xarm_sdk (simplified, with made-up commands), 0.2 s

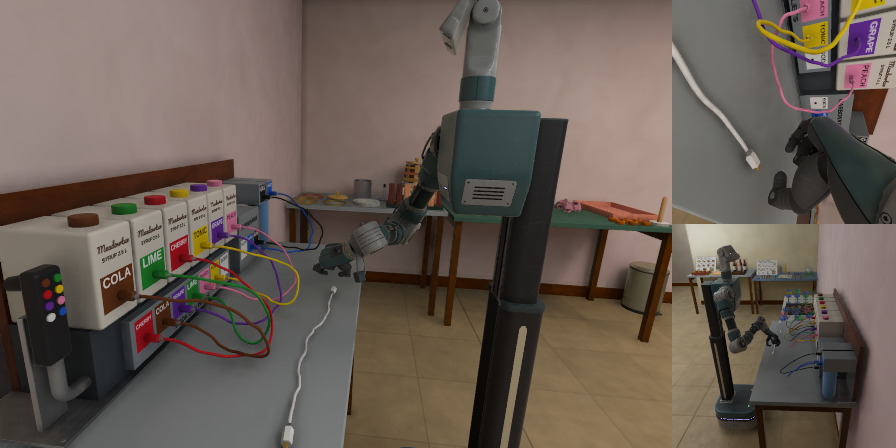R 377 -140 881, 0 -66 -75, 100 -1 1, 17, tips 17 25 107, 17 69 108, 6 44 74, -10 40 66, -21 39 59. Base. Camera 266 897 1290, 10 -97 -23, -99 -11 3
arm.set_servo_cartesian([377.5, -139.9, 880.7, 179.1, 41.4, 88.9])
arm.set_gripper_position(148)
arm.move_thumb(17.1, 24.7, 106.6)
arm.move_index(17.0, 69.2, 107.5)
arm.move_middle(6.4, 43.6, 74.0)
arm.move_ring(-9.8, 39.9, 66.3)
arm.move_little(-21.3, 38.9, 59.4)
base.move(0.0, 0.0, 0.0)

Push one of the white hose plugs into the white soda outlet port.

arm.set_servo_cartesian([377.5, -141.3, 861.9, 179.2, 41.4, 88.9])
arm.set_gripper_position(151)
arm.move_thumb(17.1, 24.8, 106.6)
arm.move_index(16.9, 69.1, 107.6)
arm.move_middle(6.4, 43.5, 73.7)
arm.move_ring(-9.9, 40.1, 66.8)
arm.move_little(-20.7, 38.9, 58.7)
base.move(0.1, 0.0, 0.0)
